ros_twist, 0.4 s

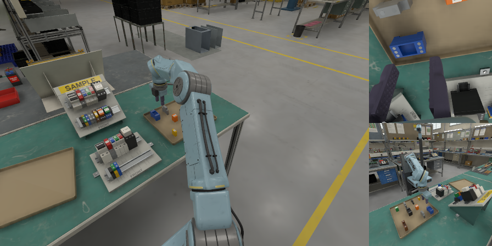R 672 -265 122, 0 0 -100, -100 -1 0, 39. Base. Camera 5 131 653, 58 -48 -66, -63 -77 0

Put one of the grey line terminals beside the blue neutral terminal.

twist: {linear: {x: 0.062, y: -0.108, z: -0.081}, angular: {x: 0.00, y: 0.00, z: 0.00}}
gripper: {position: 0.039}
cmd_vel: {linear: {x: 0.000, y: 0.000}, angular: {z: 0.000}}
